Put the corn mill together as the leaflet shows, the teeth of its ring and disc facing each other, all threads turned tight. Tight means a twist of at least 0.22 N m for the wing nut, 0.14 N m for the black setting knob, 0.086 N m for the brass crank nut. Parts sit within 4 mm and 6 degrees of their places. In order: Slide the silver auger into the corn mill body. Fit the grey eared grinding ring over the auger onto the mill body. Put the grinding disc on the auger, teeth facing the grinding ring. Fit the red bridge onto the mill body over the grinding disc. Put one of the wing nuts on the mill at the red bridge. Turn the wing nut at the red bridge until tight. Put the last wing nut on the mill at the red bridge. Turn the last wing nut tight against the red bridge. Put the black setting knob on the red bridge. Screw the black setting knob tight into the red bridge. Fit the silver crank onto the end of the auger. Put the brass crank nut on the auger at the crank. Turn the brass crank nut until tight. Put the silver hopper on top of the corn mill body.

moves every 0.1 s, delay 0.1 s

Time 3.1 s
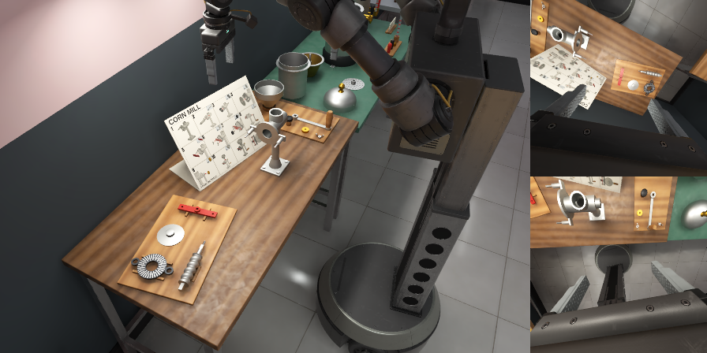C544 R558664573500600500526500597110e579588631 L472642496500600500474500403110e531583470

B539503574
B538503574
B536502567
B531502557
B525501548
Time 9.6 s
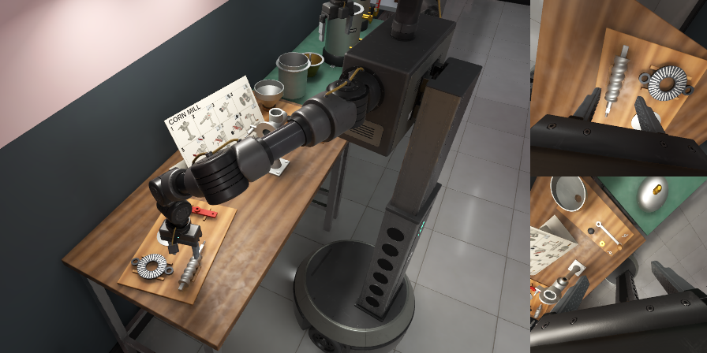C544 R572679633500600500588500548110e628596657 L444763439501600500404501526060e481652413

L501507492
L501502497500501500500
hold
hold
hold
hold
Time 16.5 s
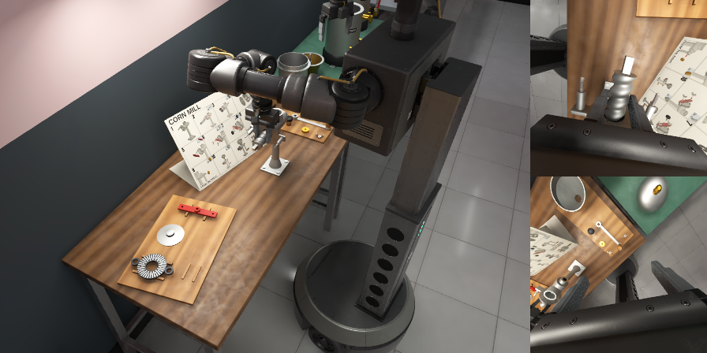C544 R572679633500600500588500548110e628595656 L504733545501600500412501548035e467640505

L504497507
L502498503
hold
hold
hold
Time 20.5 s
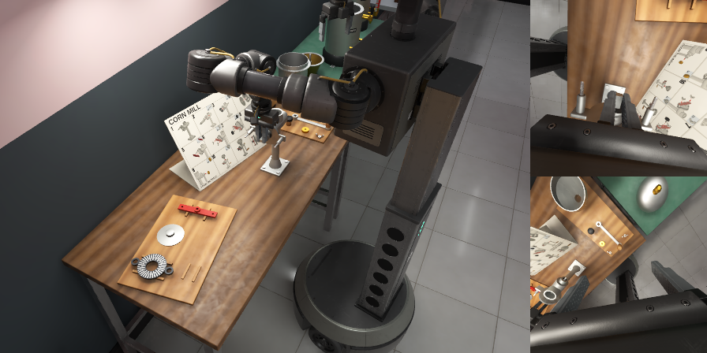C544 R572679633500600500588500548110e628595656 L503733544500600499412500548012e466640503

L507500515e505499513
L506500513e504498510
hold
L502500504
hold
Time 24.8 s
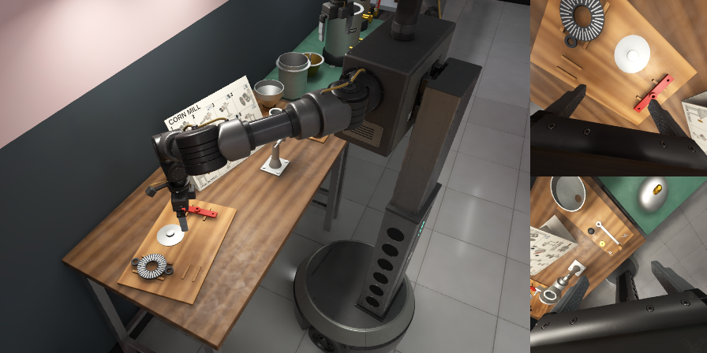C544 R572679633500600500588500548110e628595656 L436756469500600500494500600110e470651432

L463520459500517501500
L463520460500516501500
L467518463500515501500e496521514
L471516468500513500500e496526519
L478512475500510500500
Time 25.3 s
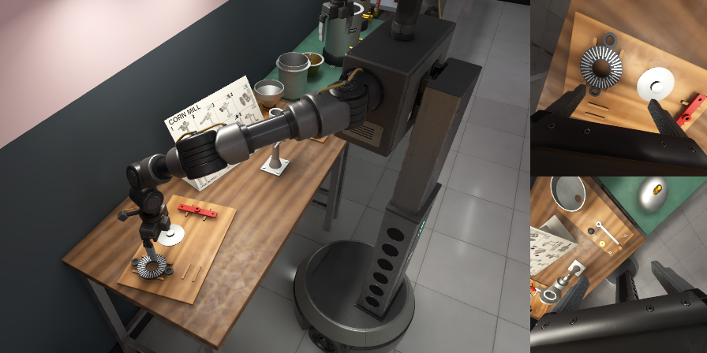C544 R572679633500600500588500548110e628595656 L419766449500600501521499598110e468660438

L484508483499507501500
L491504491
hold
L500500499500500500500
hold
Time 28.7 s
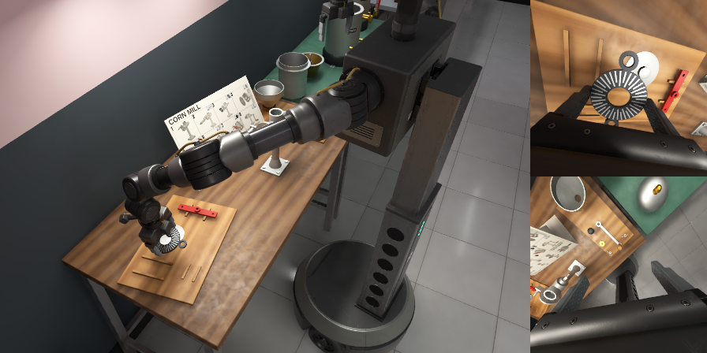C544 R572679633500600500588500548110e628595656 L427764459510596525531473591094e471660431

L535483540520502491500
L535482540520502491500
L535482541520502491500
L534482540519502492500
L534482540519502492500
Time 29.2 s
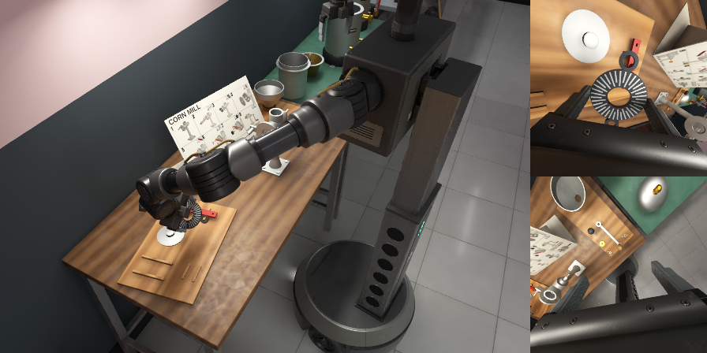C544 R572679633500600500588500548110e628595656 L445755480525579556527439574094e477660421

L534482538520502492500e505504491
L534482539520502491500
L535481538520503491500
L534481538520503492500
L534481538520502492500
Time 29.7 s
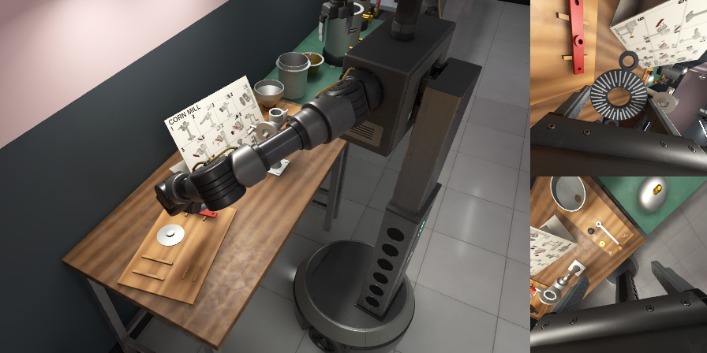C544 R572679633500600500588500548110e628595656 L462746499537553576520415549094e479663418

L534481538520502491500
L534481537520502491500
L534481536520502492500
L535481537519502492500
L536482537518502492500
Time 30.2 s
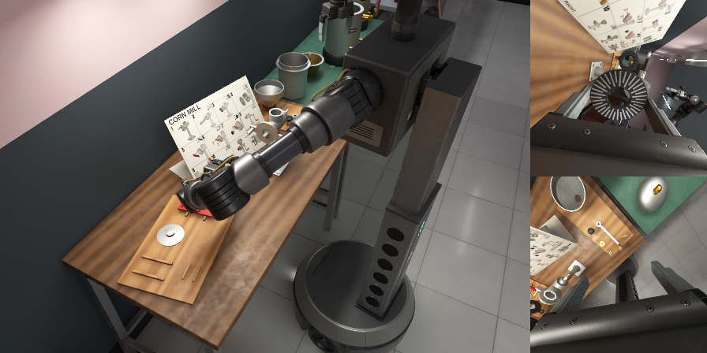C544 R572679633500600500588500548110e628595656 L478737517545521587508402519094e481673419

L537485536515502493500
L535489533512501495500
L533492530508500497500e499517513
L531495527505500498500
L525497521
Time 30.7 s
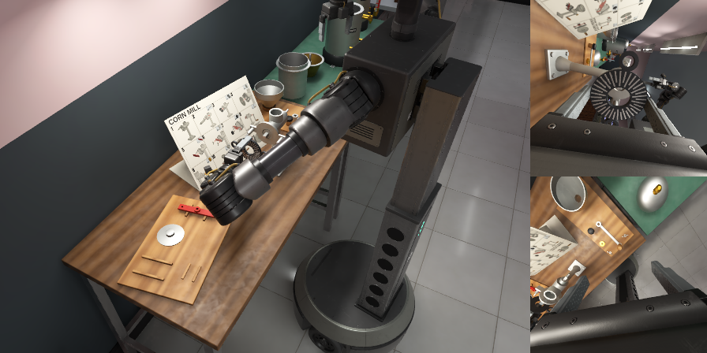C544 R572679633500600500588500548110e628595656 L495732533547501588501400501094e481683425

L518499514
L510499506
hold
hold
hold
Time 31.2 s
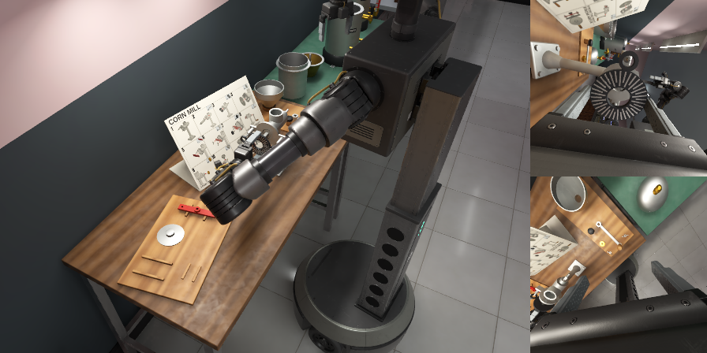C544 R572679633500600500588500548110e628595656 L500732537548501588501400500094e481685427

L500500500
L500499501
L501497502501500499500
L502497504
L503498505
L504499505
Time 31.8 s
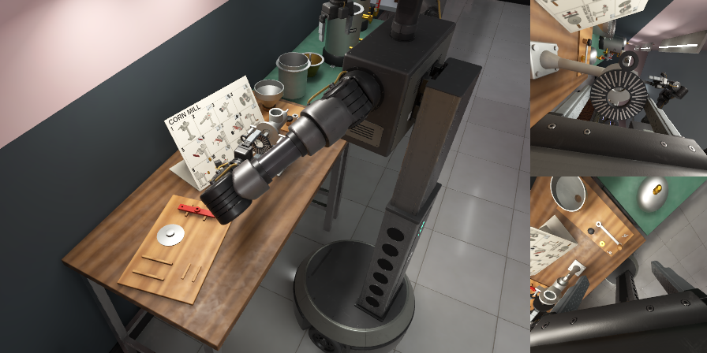C544 R572679633500600500588500548110e628595656 L500731538548500588500400500094e481686428

L504499505
L503499506
L503499506
L503499506
L503499505
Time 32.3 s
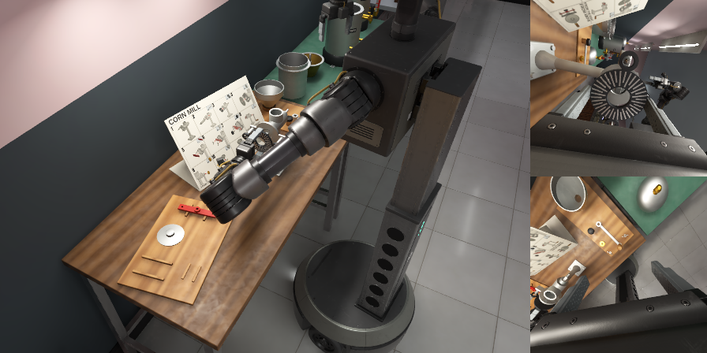C544 R572679633500600500588500548110e628595656 L502731541548500588500400500094e481687429

L503499505
L504499505
L504499506
L504499506
L503499505
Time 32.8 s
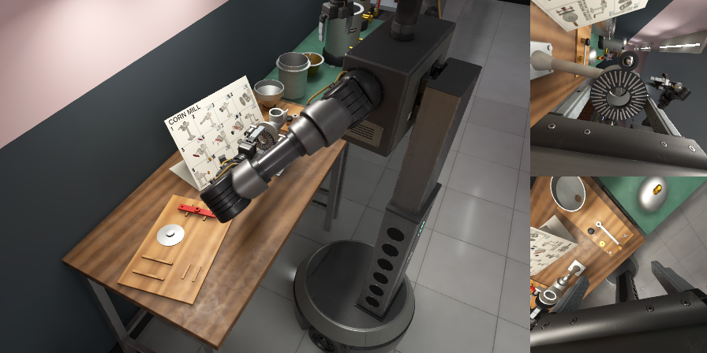C544 R572679633500600500588500548110e628595656 L503731544548500588500400500094e480688431

L503500505
L503499505
L503499506
L503499505
L504499506
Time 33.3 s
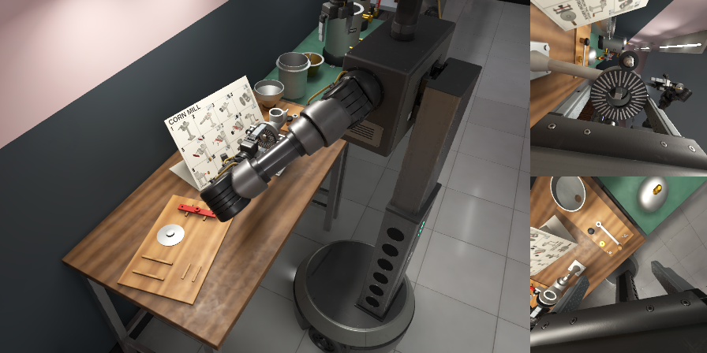C544 R572679633500600500588500548110e628595656 L505731546548500588500400500094e480689433

L504499506
L504499506
L503499505
L503499505
L503499505
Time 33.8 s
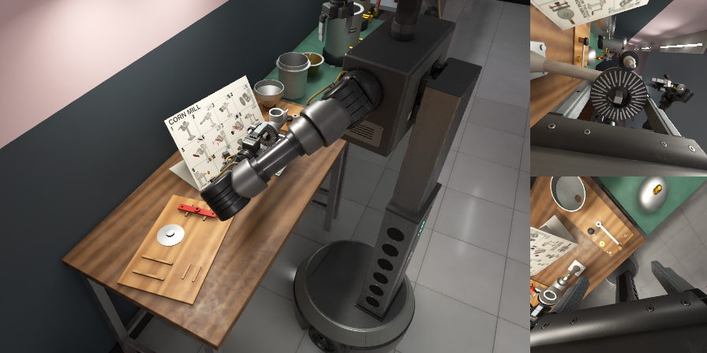C544 R572679633500600500588500548110e628595656 L506731549547500588500400500094e480690434

L503499505
L503499506
L503499505
hold
hold
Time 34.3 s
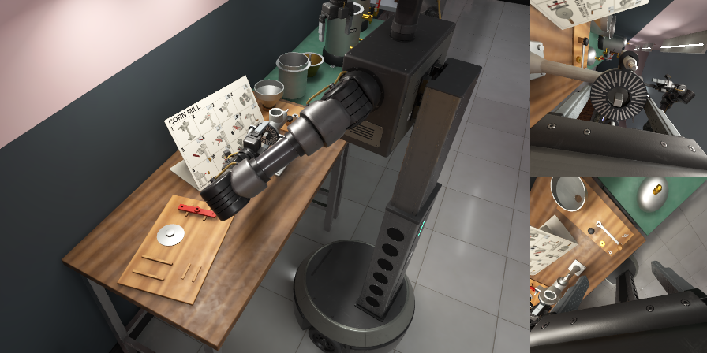C544 R572678633500600500588500548110e628595656 L507731551547500588500400500094e480691436

hold
L501499501500500500500
hold
hold
hold
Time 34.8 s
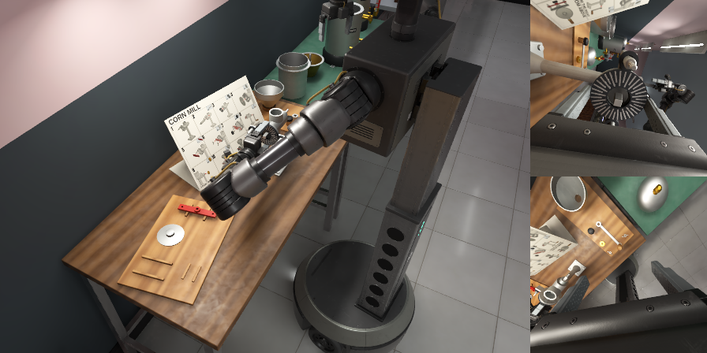C544 R572679633500600500588500548110e628595656 L507731551547500588500400500094e480691436

L500499500
hold
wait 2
L501499500500500500517
L501500500
hold
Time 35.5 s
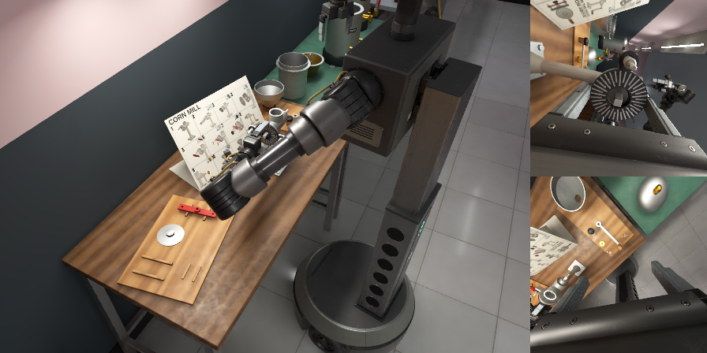C544 R572679633500600500588500548110e628595656 L507731551547500588500400501094e480691436

hold
L500500500
hold
hold
L496500492
L491500483
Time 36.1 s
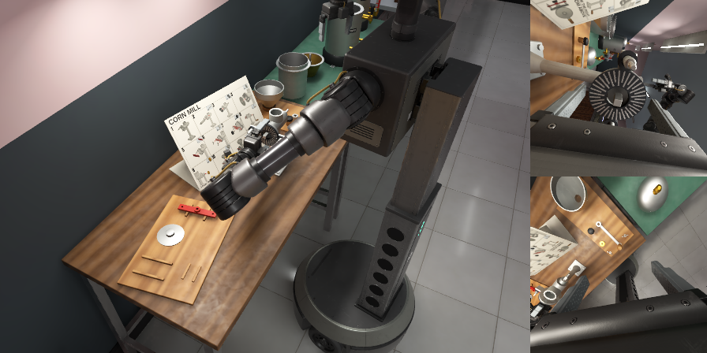C544 R572679633500600500588500548110e628595656 L507731551547500588500400500110e480691436

L482502470499500500500
L476504462497500501500
L470509461491499504500
L466514465486499506500
L464518470482498507500
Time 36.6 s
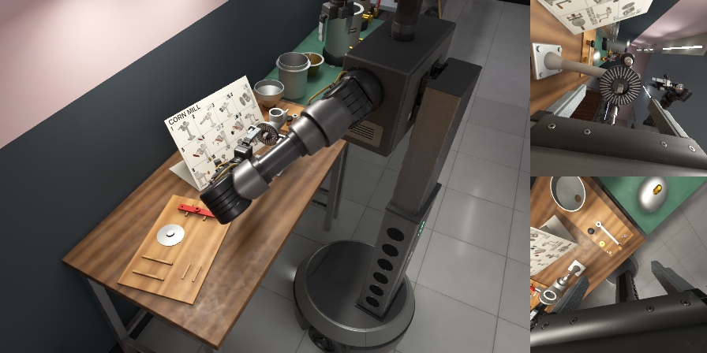C544 R572679633500600500588500548110e628595656 L496734535546509588503400508110e481681424

L465518474481498508500
L465518475481498508500
L466519475481499508500
L466519474481499508500
L465518474481498509500
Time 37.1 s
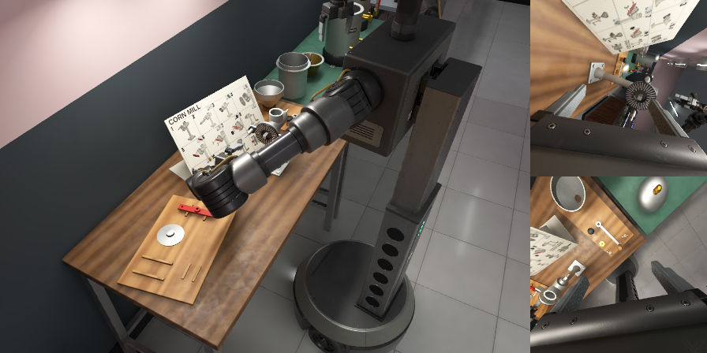C544 R572679633500600500588500548110e628595656 L479743522541541581515409539110e479670422

L465518474481498508500
L465518473481498508500e492486507
L465517473481498508500e490487510
L465517473480498508500
L465517473480498508500
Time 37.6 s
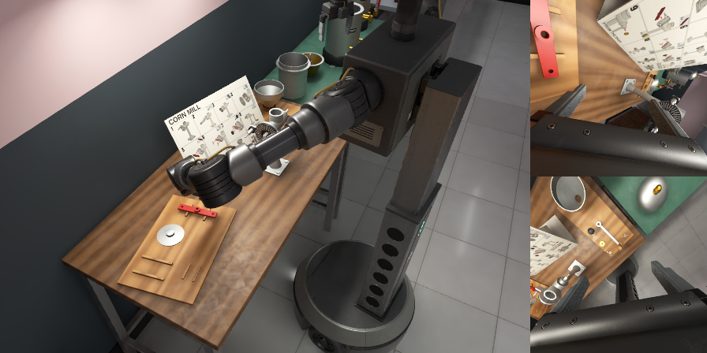C544 R572679633500600500588500548110e628595656 L461752508530570565524429566110e475664425

L465517473481498508500
L465517472481498508500
L465517472481498508500
L465516472480498509500
L465516472480498509500
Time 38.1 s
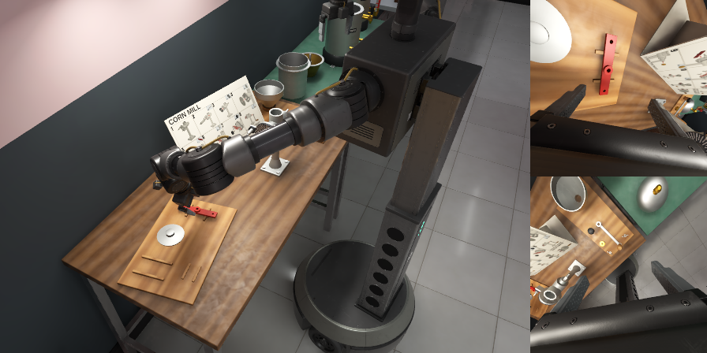C544 R572679633500600500588500548110e628595656 L444760495518590539529457585110e470662433

L464515472481498508500
L465515472481499508500
L468514475483499508500
L473512479485499507500
L480509484488499505500
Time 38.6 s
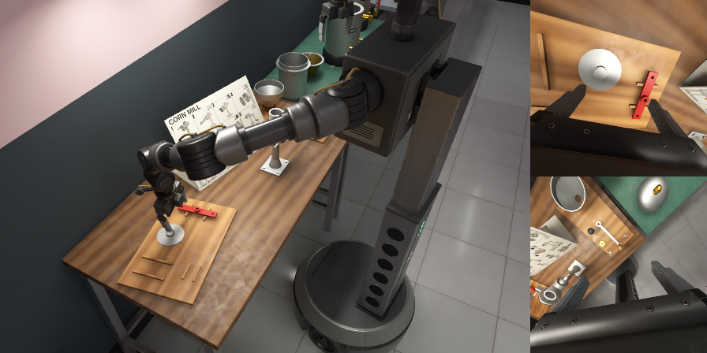C544 R572679633500600500588500548110e628595656 L428766482505599512531487594110e467663443

L486506489492499503500
L494503494496499502500
L498501498
hold
hold
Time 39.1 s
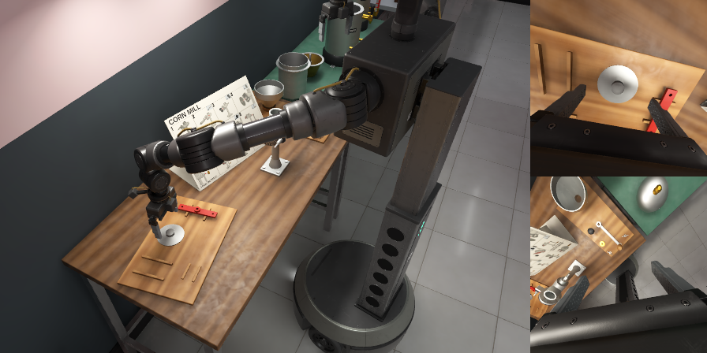C544 R572679633500600500588500548110e628595656 L422769477500600500529500596110e465665449

L501509500500500500460
L502517500500500500460
L503525499500500500460
L502525500
L501522499500500500460
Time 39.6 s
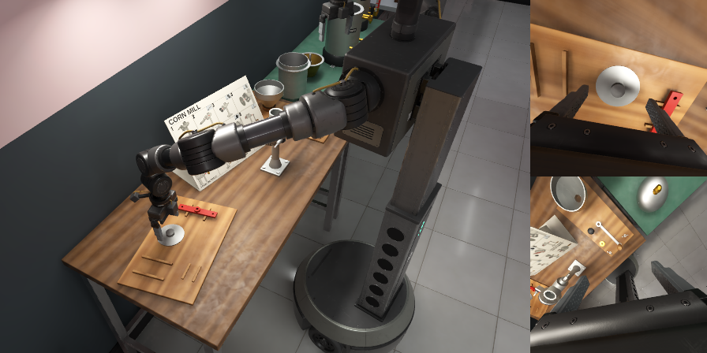C544 R572679633500600500588500548110e628595656 L423776477500600500529500596087e466670452

L500516500500500500470
L500509500
hold
hold
hold
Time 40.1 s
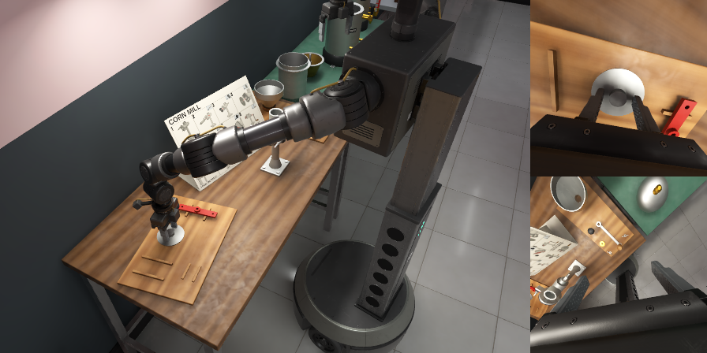C544 R572679633500600500588500548110e628595656 L423782477500600500529500596050e466673455

L500499500500500500467
hold
hold
hold
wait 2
L500490500
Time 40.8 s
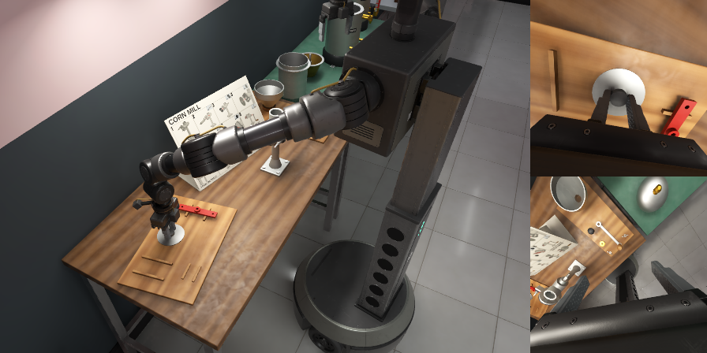C544 R572679633500600500588500548110e628595656 L423781477500600500529500596029e466673455

L502479501501500500500e497481489
L507466506505501499500e497472478
L515461511509501496500e501473471
L522466516513501494500
L526474520516502493500
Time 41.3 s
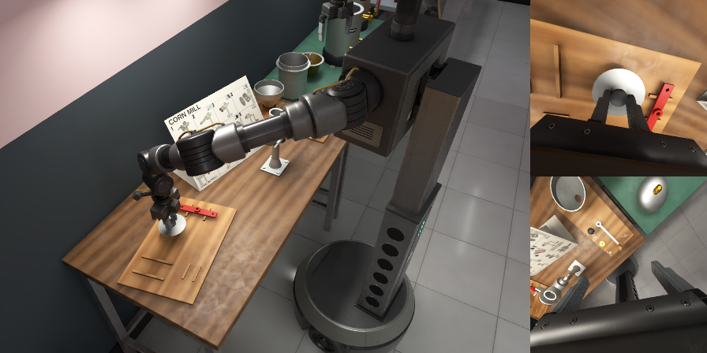C544 R572679633500600500588500548110e628596656 L428767481504599511530489595029e466663444

L528482522518502492500
L528483524519502492500
L529484523519502492500
L529483523519502492500
L529483523520502492500
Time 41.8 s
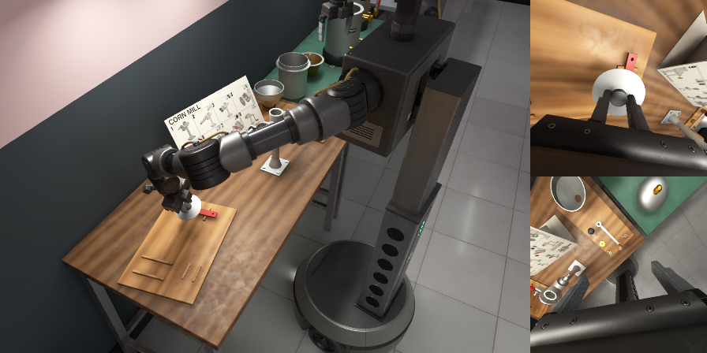C544 R572679633500600500588500548110e628595656 L442759492517590540530457585029e471662431

L529483523519502492500
L529483523519502492500
L529482523519503492500
L528483521519503492500
L529482521520502492500
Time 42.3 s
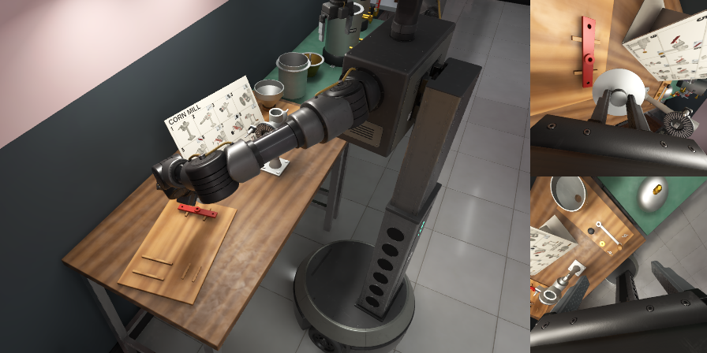C544 R572679633500600500588500548110e628595656 L456751503530570564525429566029e476664424

L529482521519502492500
L529482520519502492500
L528481521519502492500
L528481520519502492500
L528482520519502492500
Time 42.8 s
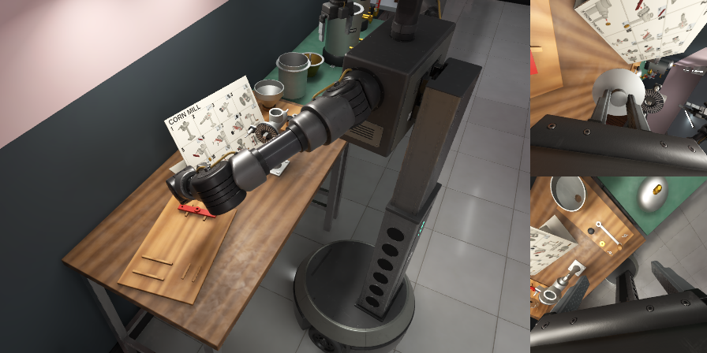C544 R572679633500600500588500548110e628596656 L470743513540542581516409539029e479669420

L528482520519502492500
L529482521519502492500
L531482522517502493500e503517505
L534484524516502493500
L535486526514501494500
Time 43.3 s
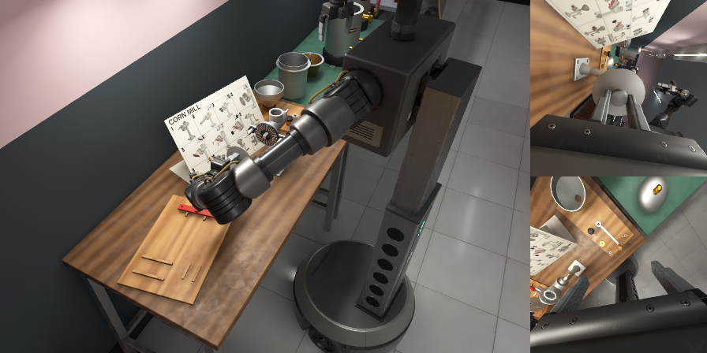C544 R572679633500600500588500548110e628595656 L484734524547511588505401510029e482678421

L534491526510501496500
L531494524506500498500
L524497519
L517498513
L509499506
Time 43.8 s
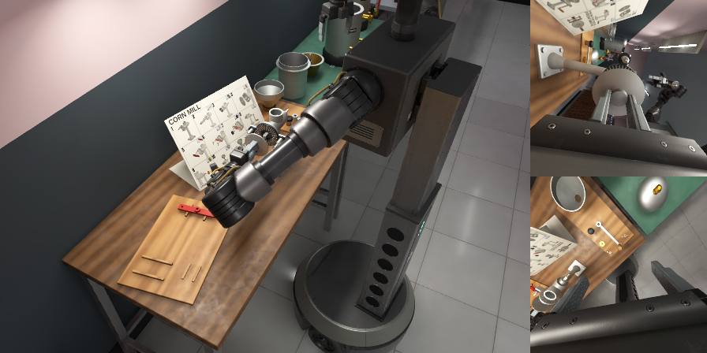C544 R572679633500600500588500548110e628595656 L498732535547501588501400500029e483685425

hold
hold
hold
L500499501
L501498502501501499500
L502498504
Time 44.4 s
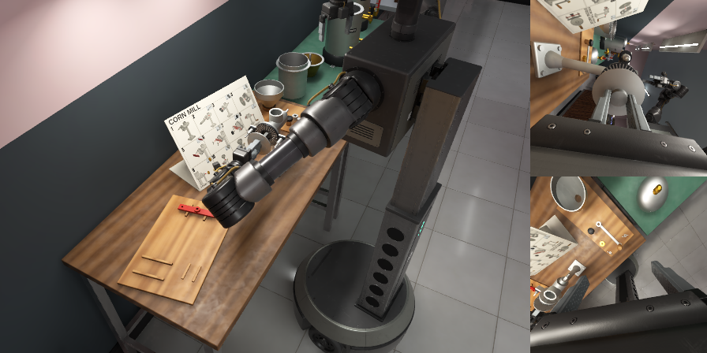C544 R572679633500600500588500548110e628595656 L499732535548500588500400500029e483685425

L503499505
L503499505
L503499505
L503499505
L504499506
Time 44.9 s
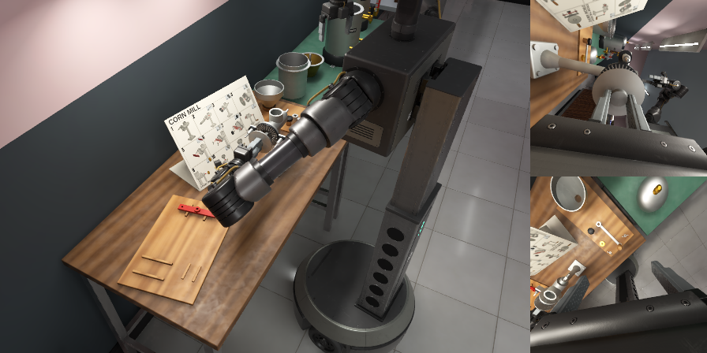C544 R572679633500600500588500548110e628595656 L500731538548500588500400500029e482687427

L504499506
L503499506
L503499505
L503499505
L503499505
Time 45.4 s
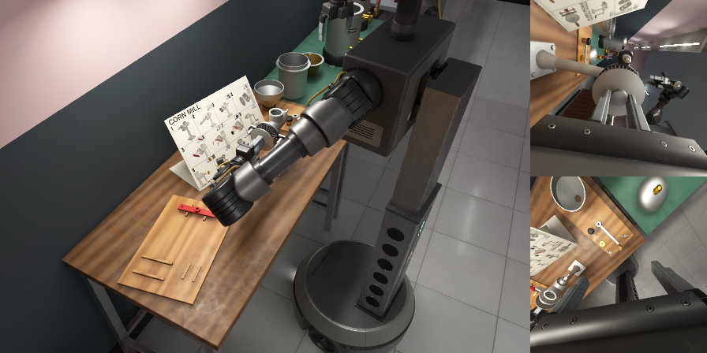C544 R572679633500600500588500548110e628595656 L502731541548500588500400500029e482688428

L503499506
L503499506
L504500506
L504500505
L504499505
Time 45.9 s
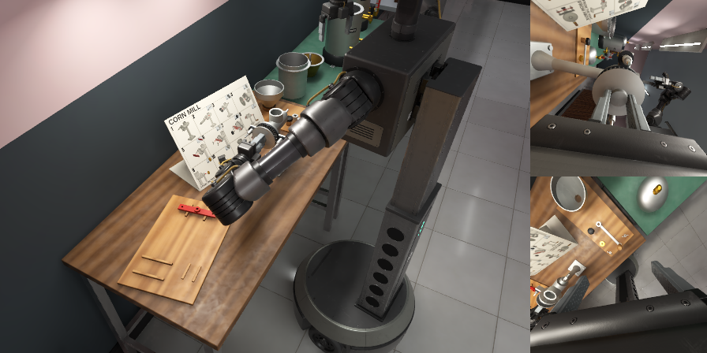C544 R572679633500600500588500548110e628595656 L503731544548500588500400500029e482689430

L503499505
L503499505
L504499506
L504499506
L504499506
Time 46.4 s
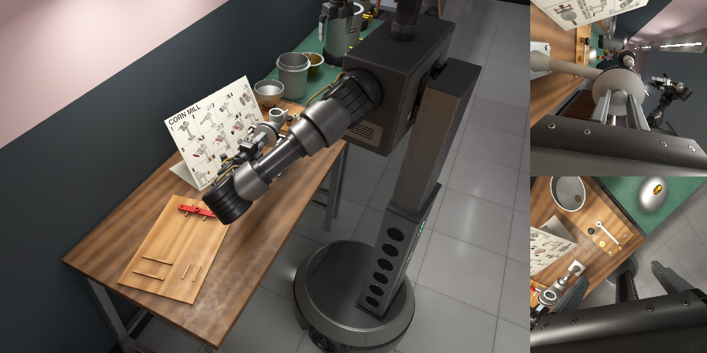C544 R572679633500600500588500548110e628595656 L505731546548500588500400500029e481691432

L504499505
L503499503
hold
hold
hold
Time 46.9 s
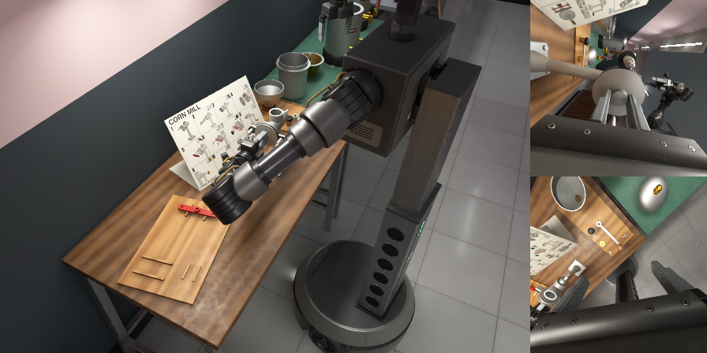C544 R572679633500600500588500548110e628595656 L505732547548500588500400500029e481691433

L501499501
hold
hold
hold
L500499500
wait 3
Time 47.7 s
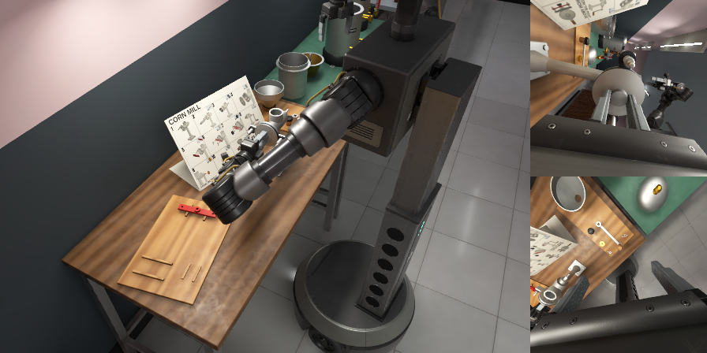C544 R572679633500600500588500548110e628595656 L505731547548500588500400500029e481691433

L501500500500500500517
hold
hold
hold
hold
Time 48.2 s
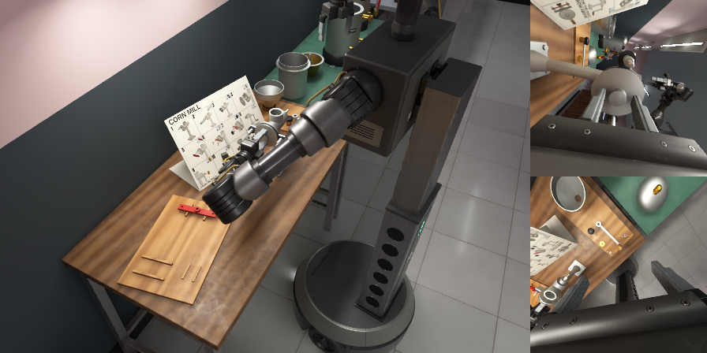C544 R572679633500600500588500548110e628595656 L505731547548500588500400500046e481691433

hold
L496500492
L491500483
L482502472497499501500
L476506467493499503500
L473512470488499505500
